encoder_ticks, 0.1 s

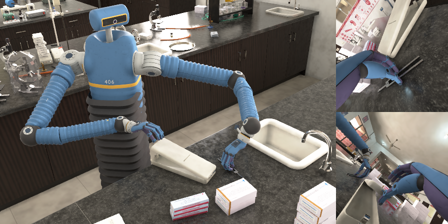R joints 63 15 -96 123 -28 -44 87, 429 341 127, 35 74 -58, 25 52 82, 64, tips 15 1 143, 23 80 142, 6 80 142, -10 81 137. L joints -42 70 39 100 110 -64 -62, 469 713 17, 6 -6 -100, -64 76 -8, 20, tips 14 -23 144, 23 -58 142, 6 -58 142, -10 -55 138. Torso joints 451. Camera 1879 648 1125, -86 -15 -49, -14 99 -5
2770,2213,955,3447,1731,1546,3038,64,15,1,143,23,80,142,6,80,142,-10,81,137,1574,2841,2489,3181,3303,1316,1339,20,14,-23,144,23,-58,142,6,-58,142,-10,-55,138,451

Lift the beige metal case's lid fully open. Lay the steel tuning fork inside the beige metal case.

2827,2190,976,3454,1804,1522,3027,58,16,1,143,23,73,142,6,74,142,-10,74,137,1574,2840,2489,3181,3304,1316,1339,18,15,-26,144,23,-55,142,6,-58,142,-10,-51,137,450
